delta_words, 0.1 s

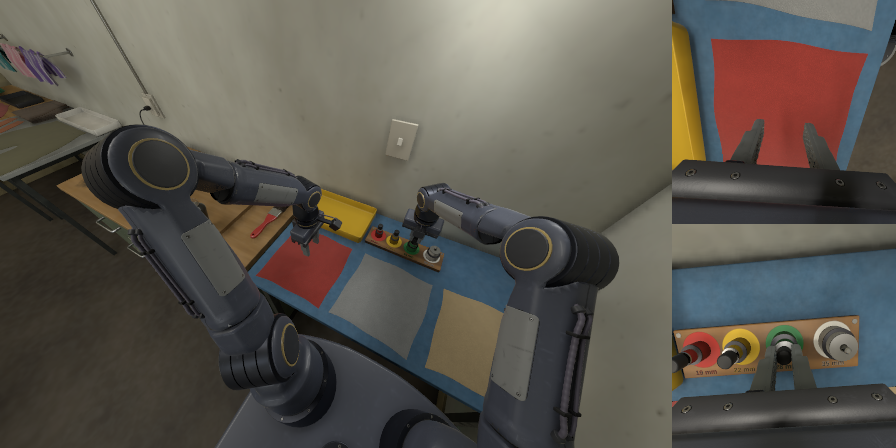R 278 623 475, 8 99 14, 89 0 -46, 16. L -80 588 416, 0 100 0, -46 0 -89, 45. Base. Camera 1539, 0 76 66, 100 0 0

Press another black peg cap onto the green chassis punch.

R right 1 down 4 near 1 close 16 B500500500
